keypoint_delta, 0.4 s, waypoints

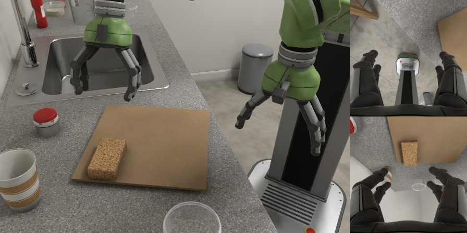R -146 366 603, -11 94 -33, 99 7 -14, 87, tips 18 -52 147, 18 51 147, -18 51 147, -18 -51 147. L 203 401 510, 0 100 0, -85 0 53, 126, tips 18 74 147, 18 -74 147, -18 -74 147, -18 74 147. Camera 1475, 0 59 81, 100 0 0

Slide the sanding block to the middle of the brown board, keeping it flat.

R500547499497500501505500499t500500500i500500500m500500500r500500500 L500547500499500499499501499
